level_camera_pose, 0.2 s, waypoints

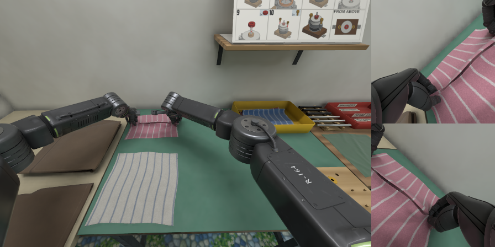R -61 453 542, 0 100 1, -1 -1 100, 0, tips 14 39 102, 17 51 104, 4 48 104, -10 46 102, -23 47 92. L -255 454 540, 0 100 2, 2 2 -100, 0, tips 13 -31 104, 17 -44 106, 3 -44 105, -11 -39 102, -23 -40 92. Base. Head 0 40. Camera 475, 0 65 76, 100 0 0
R485613385500600501499499600000t500500500i500500500m500500500r500500500l500500500 L436614385500600502502502400000t500500500i500500500m500500500r500500500l500500500 B500500500 E500500

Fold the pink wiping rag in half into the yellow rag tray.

R485610385500600502499498600001t501511495i500493498m500496498r500501500l499501500 L436610385500600502502502400000t502480492i500514495m501506497r500499500l499499500 E495501
